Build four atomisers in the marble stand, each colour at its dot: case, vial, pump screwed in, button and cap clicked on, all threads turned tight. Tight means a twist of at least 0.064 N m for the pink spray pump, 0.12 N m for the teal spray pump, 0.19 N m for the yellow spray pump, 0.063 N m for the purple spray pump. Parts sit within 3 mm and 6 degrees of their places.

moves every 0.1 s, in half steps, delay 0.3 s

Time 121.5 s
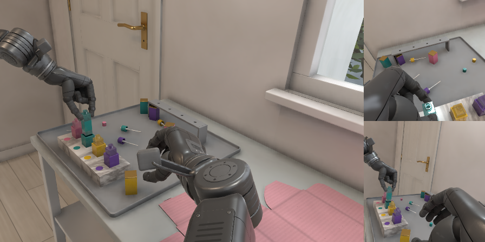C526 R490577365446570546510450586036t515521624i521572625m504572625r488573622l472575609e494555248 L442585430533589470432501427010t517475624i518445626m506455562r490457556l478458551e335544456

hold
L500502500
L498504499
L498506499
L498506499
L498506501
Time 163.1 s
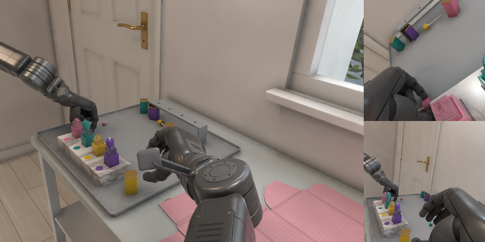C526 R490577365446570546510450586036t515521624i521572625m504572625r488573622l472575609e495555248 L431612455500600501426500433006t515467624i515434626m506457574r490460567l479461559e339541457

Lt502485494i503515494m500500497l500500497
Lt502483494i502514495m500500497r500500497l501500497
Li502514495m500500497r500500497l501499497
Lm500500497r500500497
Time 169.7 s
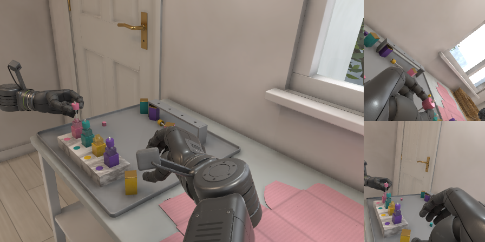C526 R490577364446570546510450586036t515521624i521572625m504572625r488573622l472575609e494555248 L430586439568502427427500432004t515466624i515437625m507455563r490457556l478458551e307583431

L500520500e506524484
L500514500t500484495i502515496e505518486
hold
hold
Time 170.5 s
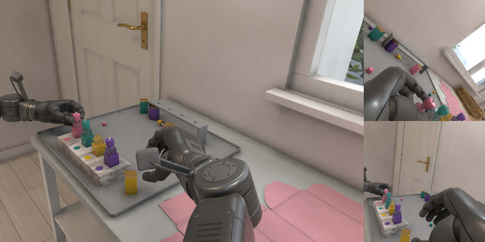C526 R490577364446570547510450586036t515521624i521572625m504572625r488573622l472575609e494555248 L430594439568502427427500432004t515465624i515437625m507455563r490457556l478458551e309591426

Lt500501500
Lt500501500i500498500
Lt499502500i500498500
Lt500502500i500498500
Lt499506500i500497500m500502503r500502504l501502502
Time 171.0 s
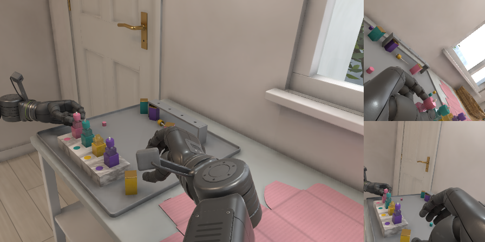C526 R490577364446570546510450586036t515521624i521572625m504572625r488573622l472575609e494555248 L430594439568502427427500432007t516467624i515435626m507455563r490457556l478458551e309591426

Li500498500m500502507r500501503l500501503
Li500499500m500501507r500502506l501502505
Lt500502500m500500503r500500504l500501504
L500488500501500502500m500500502r500500504
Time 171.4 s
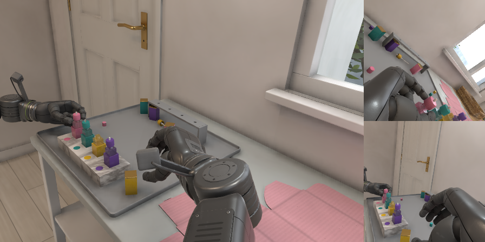C526 R490577364446570546510450586036t515521624i521572625m504572625r488573622l472575609e494555248 L430594439568502427427500432012t515471624i515432626m507457565r490458558l478459552e309591426

L500466500503502505500m500500502r500500502l500500502e493480514
L505450503511506511500r500500502
L512448507521510517500m500500502r500500502l501500502
L520458513527512524500m500500502
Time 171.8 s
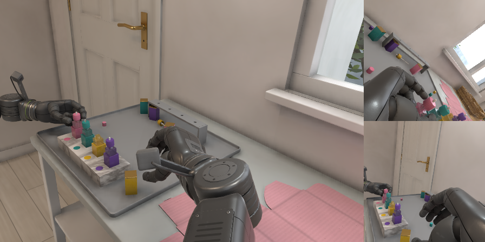C526 R490577364446570546510450586036t515521624i521572625m504572625r488573622l472575609e494555248 L430593439568503427427499432015t515474624i515432626m507457570r490459563l478460557e309591426

L525468518530514527500r500501501
L530478521532514527500m500499502
L530486521531514525500r500501501l500501501
L532492520531512525500
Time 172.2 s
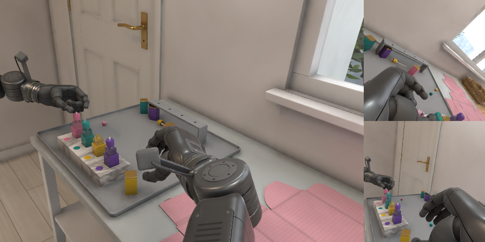C526 R490577364446570546510450586036t515521624i521572625m504572625r488573622l472575609e494555248 L433585441562521424422499437015t515474624i515432626m507458573r490459565l479460559e309579436

L532496519533512524500
L531500517533514524500
L529500515535514522500
L529502515535514522500
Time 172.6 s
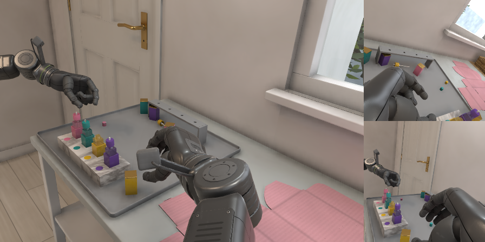C526 R490577365446570546510450586036t515521624i521572625m504572625r488573622l472575609e495555248 L438584445549546426417498444015t515474624i515432626m507457574r490460566l479461560e318571445

L528504513534514520500
L528506513534516520500
L528508511536516519500
L526510512536514519500
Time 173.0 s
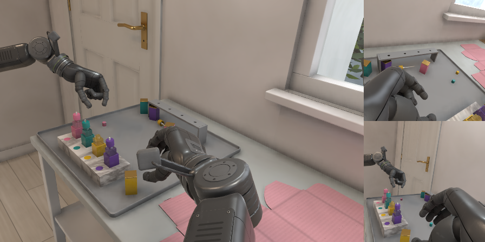C526 R490577365446570546510450586036t515521624i521572625m504572625r488573622l472575609e494555248 L444586449534568435413497451015t515474624i515432626m507457574r490460566l479461560e330570450

L525512510536514517500
L523512510537514515500
L525514508537516515500
L523516508537516515500
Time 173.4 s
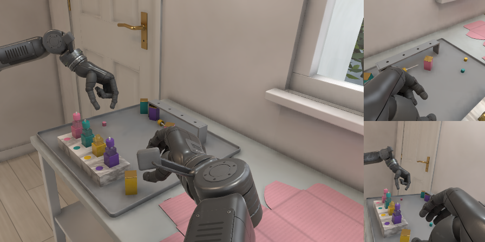C526 R490577365446570546510450586036t515521624i521572625m504572625r488573622l472575609e494555248 L449588452518585450409495459015t515474624i515432626m507457574r490460566l479461560e342569453

L523520508537516515500
L523520508538514513500
L520524507538514513500
L518526506538514511500
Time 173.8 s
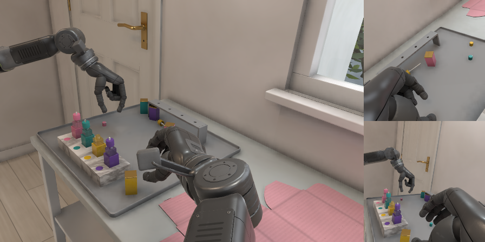C526 R490577365446570546510450586036t515521624i521572625m504572625r488573622l472575609e494555248 L453592455504596471405495468015t515474624i515432626m507457574r490460566l479461560e351567455

L518530504538516511500
L513532503537516509500
L510538499537516509500
L504530499529512507500e510500499
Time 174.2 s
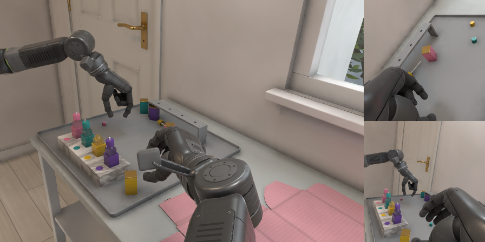C526 R490577364446570546510450586036t515521624i521572625m504572625r488573622l472575609e494555248 L457598457495600496403494476015t515474624i515432626m507457574r490460566l479461560e359566455

L501516498
hold
hold
hold
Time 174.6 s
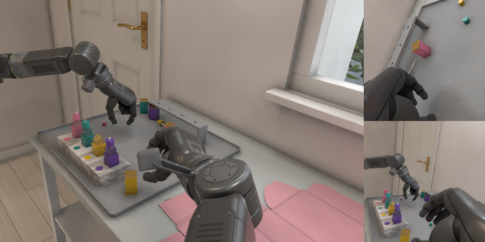C526 R490577364446570546510450586036t515521624i521572625m504572625r488573622l472575609e494555248 L459604458490598519402493484015t515474624i515432626m507457574r490460566l479461560e363566454

hold
hold
L496500501502500499500
hold
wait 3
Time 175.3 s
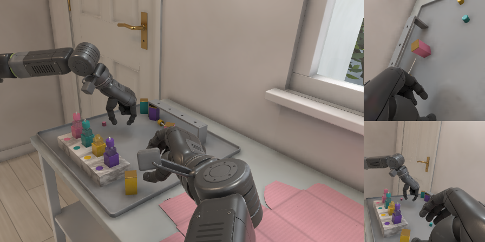C526 R490577364446570547510450586036t515521624i521572625m504572625r488573622l472575609e494555248 L459604458490598520402493484015t515474624i515432626m507457574r490460566l479461560e363566454

Lt515494500i500489501m499500502r500500501
Lt539477492i500466497m498488532r500502514l501501504
Lt549457477i507440483m496445551r496476546l497492529
Lt534444462i510443474m497401527r493425547l487457544
Lt501443456i509466479m500406492r493397510l480422521
Lt492464470i505487489l484431498
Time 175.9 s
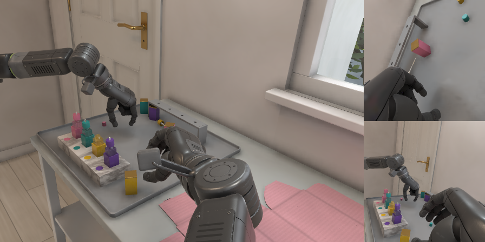C526 R490577364446570546510450586036t515521624i521572625m504572625r488573622l472575609e494555248 L459604458490597520402493484015t534467624i515417626m506457585r490461571l479462561e362566454

Lt487483487i503493493l494462484
Lt493495497m500495495r500492493l500488489
L500498500t495498500m500498498l501494493
L507506504r500499499
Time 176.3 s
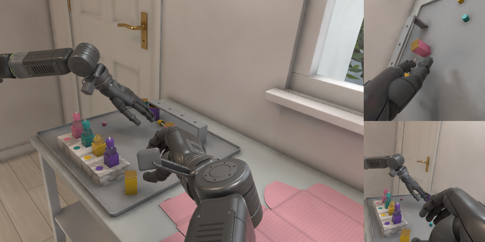C526 R490577364446570546510450586036t515521624i521572625m504572625r488573622l472575609e494555248 L459604458490597520402493484030t563401577i525361602m504351607r483364605l460391597e362566454

L519514508l500498498
L523522508
L525522508
L523520508
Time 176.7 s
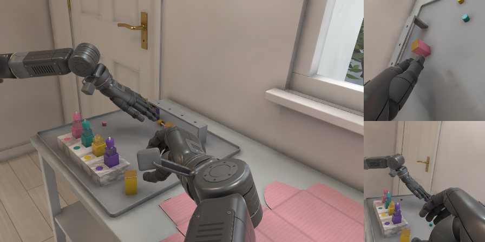C526 R490577364446570546510450586036t515521624i521572625m504572625r488573622l472575609e494555248 L459605458490597520402493484029t556396574i527356597m504347602r483356598l460378585e363566454

L519518509
L519518508
L519516508
L520518507
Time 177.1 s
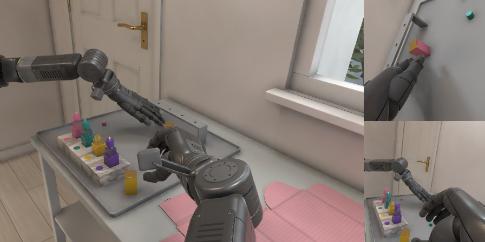C526 R490577364446570546510450586036t515521624i521572625m504572625r488573622l472575609e494555248 L464609460490597520402493484029t555396574i527356597m504347602r483356598l460377585e367568453

L521518509
L514514505
hold
hold
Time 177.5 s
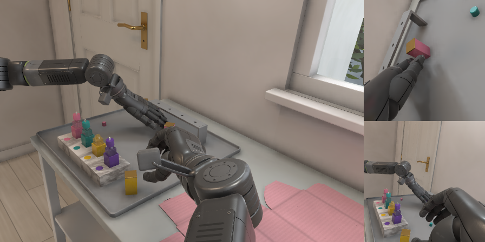C526 R490577364446570547510450586036t515521624i521572625m504572625r488573622l472575609e494555248 L468613462490597520402493484029t555396574i527356597m504347602r483356598l460377585e371569451

hold
hold
hold
L501500502
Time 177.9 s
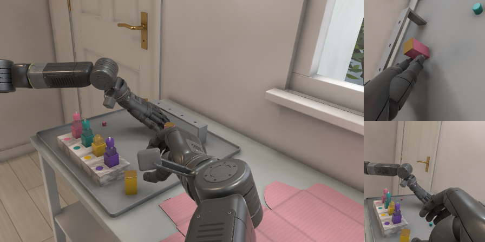C526 R490577364446570547510450586036t515521624i521572625m504572625r488573622l472575609e494555248 L470615462490597520402493484029t555396574i527356597m504347602r483356598l460377585e373570451

L503504503
L505508503
L505508503
L502504501
hold
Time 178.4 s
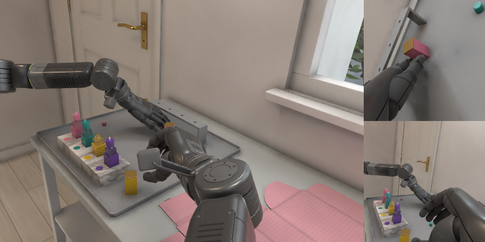C526 R490577364446570547510450586036t515521624i521572625m504572625r488573622l472575609e494555248 L471616463490597520402493484029t555396574i527356597m504347602r483356598l460377585e373570450

L491500496
L484500494
L477498492
L477498492
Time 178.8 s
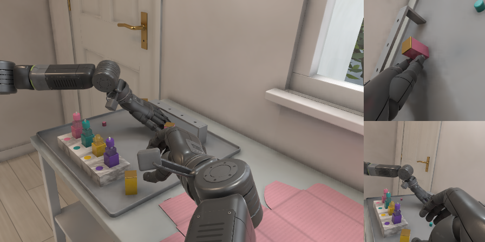C526 R490577364446570547510450586036t515521624i521572625m504572625r488573622l472575609e494555248 L472617463490597520402493484029t555396574i527356597m504347602r483356598l460377585e374571450

L477498492
L478498493
L478498493
L478498493
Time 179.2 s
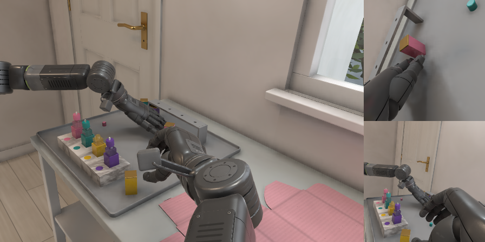C526 R490577364446570547510450586036t515521624i521572625m504572625r488573622l472575609e494555248 L468617462490597520402493484029t555396574i527356597m504347602r483356598l460377585e371571451

L479498497
L480498503
L479498508
L481498505
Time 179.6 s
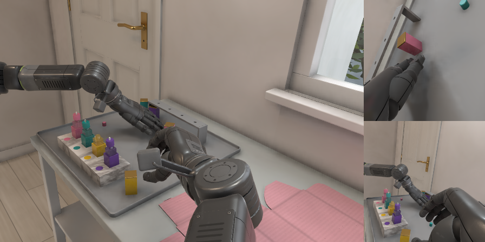C526 R490577364446570547510450586036t515521624i521572625m504572625r488573622l472575609e494555248 L464617460490597520402493484029t555396574i527356597m504347602r483356598l460377585e367572451

L479498506
L479498506
L479498506
L481498505
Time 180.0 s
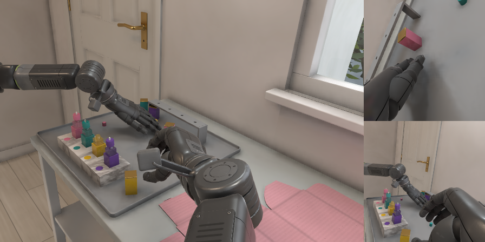C526 R490577364446570546510450586036t515521624i521572625m504572625r488573622l472575609e494555248 L461617461490597520402493484029t555396574i527356597m504347602r483356597l460377585e364572452

L486498504
hold
hold
hold
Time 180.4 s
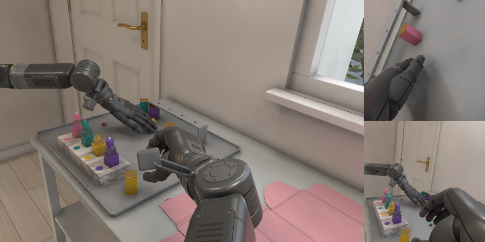C526 R490577364446570546510450586036t515521624i521572625m504572625r488573622l472575609e494555248 L457617462490597520402493484029t555396574i527356597m504347602r483356597l460377585e360571453

L502486499
L503470497
L505440495e508470508
L502424493
L501438496
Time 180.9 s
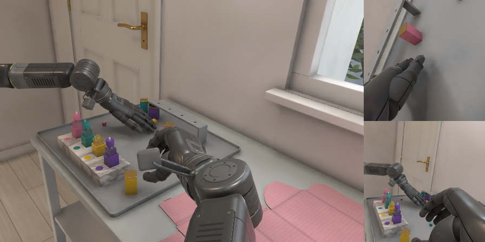C526 R490577365446570546510450586036t515521624i521572625m504572625r488573622l472575609e494555248 L457616462490597520402493484029t555396574i527356597m504347602r483356597l460377585e360571453

hold
L498494499
hold
hold
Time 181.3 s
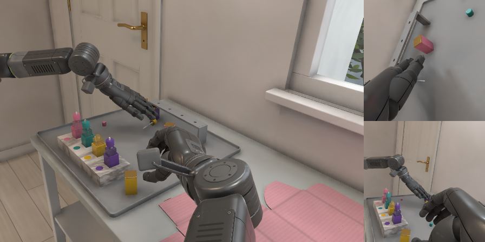C526 R490577364446570547510450586036t515521624i521572625m504572625r488573622l472575609e494555248 L458605461490597520402493484029t555396574i527356597m504347602r483356597l460377585e361566454

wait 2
Lt511508505i498505505m500507507r500501502
Lt523533521i493516515m499546524r501522517l501508508
Lt513562538i490527521m500591508r504574518l506542520
Lt478584544i491526517m502594468r507597482l515575501
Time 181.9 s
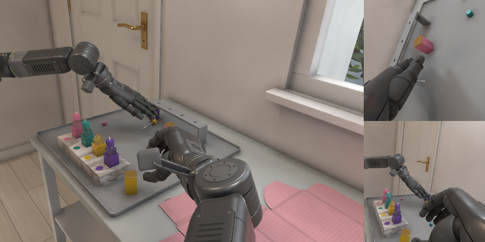C526 R490577364446570546510450586036t515521624i521572625m504572625r488573622l472575609e494555248 L458604461490597520402493484029t555396574i527356597m504347602r483356597l460377585e361566454

Lt442584528i495522512m503557450r506572453l516569470
Lt448554511m502517465r504528454l504538457
Lt469528498r501504479l505508475
Lt488510497r500500492l504500491
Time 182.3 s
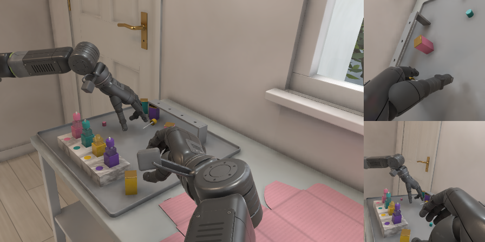C526 R490577364446570546510450586036t515521624i521572625m504572625r488573622l472575609e494555248 L458604461490597520402493484030t570456613i517382618m504440610r486433613l473423603e361566454

L500496500500502500500t495497500i500502501m500500499l503500496
L508486506506510500500t498489501i500507501
L518474512514520498500t500485501i500512501
L527470518520528499500t500488500i500512500
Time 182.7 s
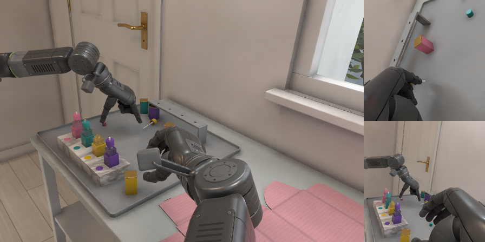C526 R490577364446570546510450586036t515521624i521572625m504572625r488573622l472575609e494555248 L458604461490597520402493484070t517511623i515395624m506457575r490460567l477461562e361566454

L532476519524532498500t500489500i500512500
L532484520524532496500t500488500i500513500
L532488520523532494500t500487500i500513500
L530492521523532494500t500489500i500512500
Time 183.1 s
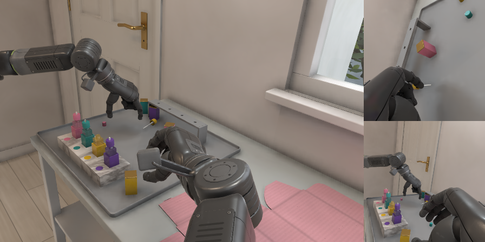C526 R490577364446570546510450586036t515521624i521572625m504572625r488573622l472575609e494555248 L461601464493596528400494494049t515496625i515408625m506456575r490460566l479461559e363564454

L530494521523532494500t500491500i500511500
L531496523523530492500t500501500i500502500
L531498523522530490500t500494499i500508499m500500498r500500499l500499499
L533502524522532488500t500497500i500503500m500500499r500500501l500499500
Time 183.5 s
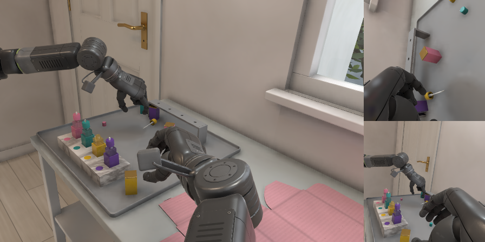C526 R490577364446570546510450586036t515521624i521572625m504572625r488573622l472575609e494555248 L468598468503590543401496515027t515482625i515424625m506456575r490460566l479461559e366563454

L533506524520532489500t500496499i500504499r500500501
L529514523518528489500t501490498i501509498m500500498r500500498l500500498
L522522519516524490500t500498500i500501500m500500501r500500499l500501500
L511518511510516491500t500494499i500505499m500500499r500500499l500500499
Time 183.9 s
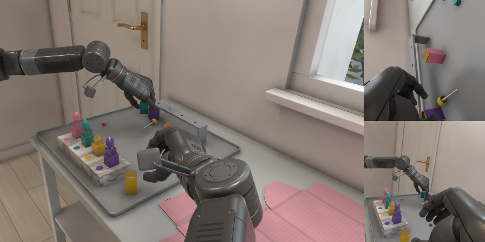C526 R490577364446570546510450586036t515521624i521572625m504572625r488573622l472575609e494555248 L475598473518582554406498534017t515476624i515432625m506457573r490460565l479461559e368564454

Lt499505501i499495501m500500502r500500502l500500502
hold
Lr500500501
Li500498501
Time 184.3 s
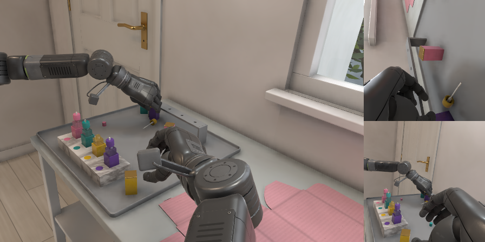C526 R490577364446570546510450586036t515521624i521572625m504572625r488573622l472575609e494555248 L481601477532575558413500549010t516471624i516436624m506457573r490460565l478461558e369566453

L498508501
L498528499
L498542499500502500500
L498544499
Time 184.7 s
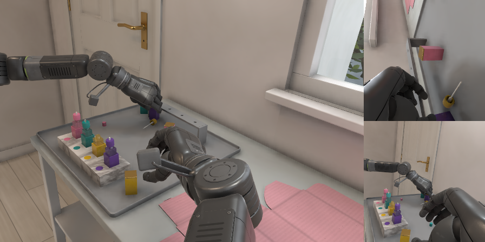C526 R490577364446570547510450586036t515521624i521572625m504572625r488573622l472575609e494555248 L481601477533574558413500550016t515475624i515431625m506457574r490460566l478461560e368566453

L499534498
L499528498
L498518499e502502499
hold
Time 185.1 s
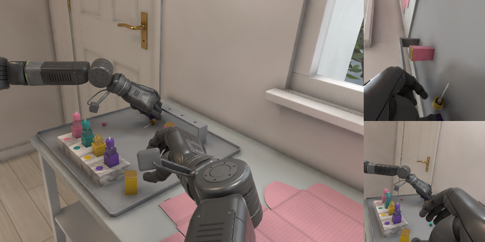C526 R490577364446570546510450586036t515521624i521572625m504572625r488573622l472575609e494555248 L481608477534574558414500550016t515475624i515431626m506457574r490460566l478461560e368569452

hold
hold
Lt500495500i500506500
hold
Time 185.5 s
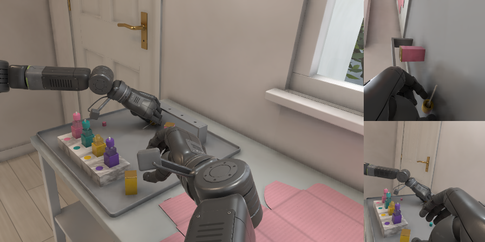C526 R490577364446570546510450586036t515521624i521572625m504572625r488573622l472575609e494555248 L481612477534574558414500550016t515475624i515431626m506457574r490460566l478461560e368570452

Lt500495500i500507499
Lt500496500i501507499
Lt500497500i501506500
Lt500501500i500501500
Lt501494498i501506498m500500499r500500499l501500499
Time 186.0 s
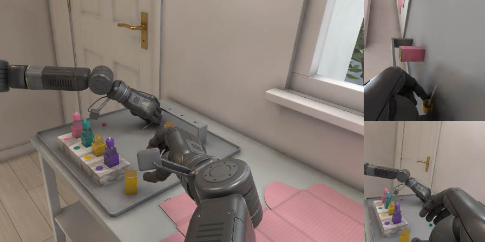C526 R490577364446570547510450586036t515521624i521572625m504572625r488573622l472575609e494555248 L481612477534574558414500550009t515470624i515436626m506457574r490460566l478461560e368570452

Lt502487496i502512495m500500497r500500497l501500497
Lt501488496i501511496
Lt501494498i501506498m500500497r500500497l501500497
Lm500500497r500500497
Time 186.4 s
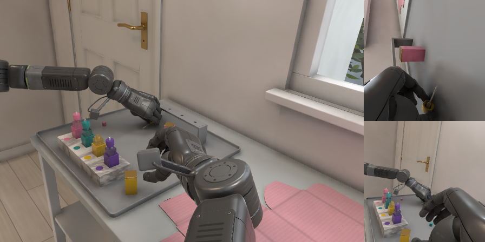C526 R490577364446570547510450586036t515521624i521572625m504572625r488573622l472575609e494555248 L481612477534574558414500550007t515470624i516439626m506457574r490460566l478461560e368570452

Lm500500497r500500497l500500498
Lm500500497r500500497l500500498
hold
Lm500500497r500499498l500499498
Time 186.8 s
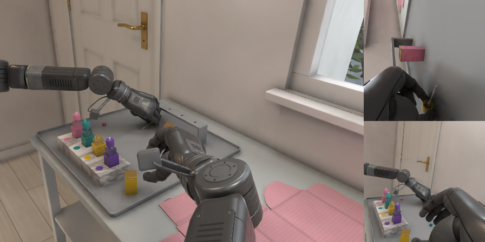C526 R490577364446570546510450586036t515521624i521572625m504572625r488573622l472575609e494555248 L481612477534574558414500550006t515469624i516439625m507456570r490460562l479461556e368570452

L498496501500498500500
L499482498500492500500
L499466496500484500500t500494499m500499498r499499498l500499499
L497462490500474500500
L492472486500464500500
